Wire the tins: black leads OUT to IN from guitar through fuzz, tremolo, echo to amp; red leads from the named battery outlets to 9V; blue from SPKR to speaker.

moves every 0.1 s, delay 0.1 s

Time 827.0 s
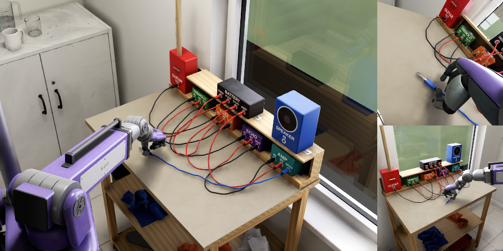C538 R464800601497600502551500586006t517530604i518566605m506536587r492532578l481532571e446743551

R497512501
R498511500
R499509500
R500508499
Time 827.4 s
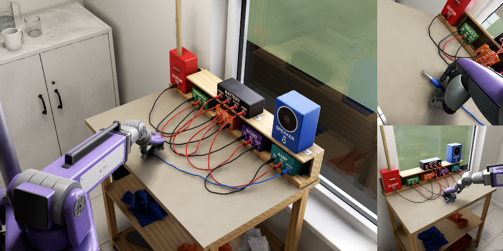C538 R462804602497600502551500586006t517530604i518566605m506536587r492532578l481532571e445747552

hold
R500502499
Rt500502499i499499500
R500501499500500500500t500505500i500496500
hold
R500501498t500504500
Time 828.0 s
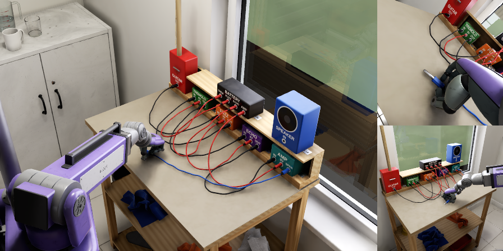C538 R462806602497600502551500586004t517531604i518564604m506536587r492532578l481532571e445749553

Ri500496500
hold
Rt500498499i500499500l501500500
Rt500501498i500498499m500499496r500499496l501500497
